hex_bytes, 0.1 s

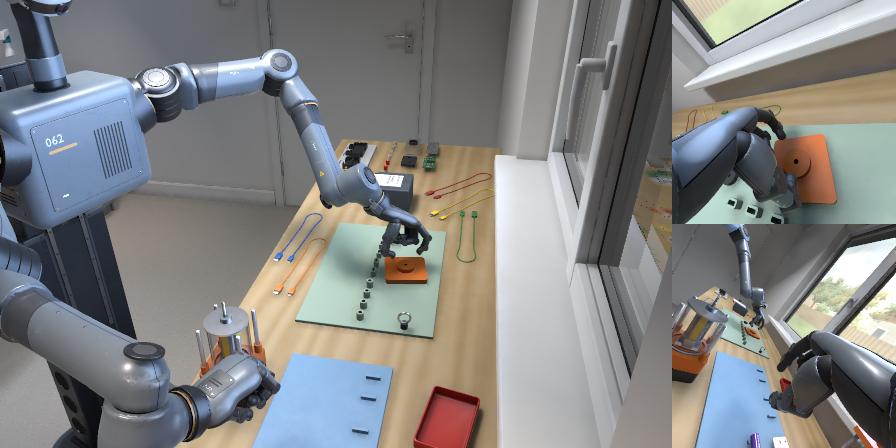R -135 619 587, 31 87 39, 55 -50 67, 18, tips 17 23 123, 26 70 125, 6 44 75, -13 40 67. L 145 744 1153, 5 98 -20, -93 -3 -36, 33, tips 17 -12 111, 27 -80 112, 6 -44 75, -13 -40 67. Base. Camera 797, -2 49 87, 100 3 0

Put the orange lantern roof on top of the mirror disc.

800800800800800800D058008008008008008008008008008008008007FE7FD810800800800A75800800800800800800800800800800800800800800800
